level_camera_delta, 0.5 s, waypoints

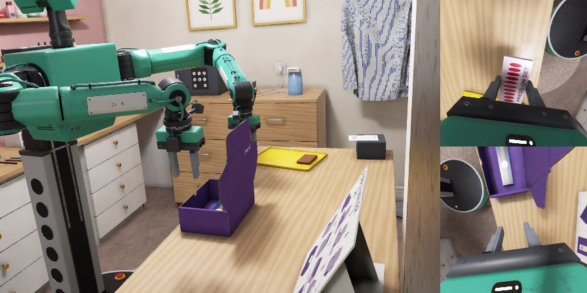R -117 364 1028, 4 99 12, 93 1 -36, 45. L 59 456 1517, 0 100 0, -88 0 48, 54. Base. Camera 586, -2 28 96, 100 8 0

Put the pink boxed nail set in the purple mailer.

R500499500 L432499326500486500498 B500500500
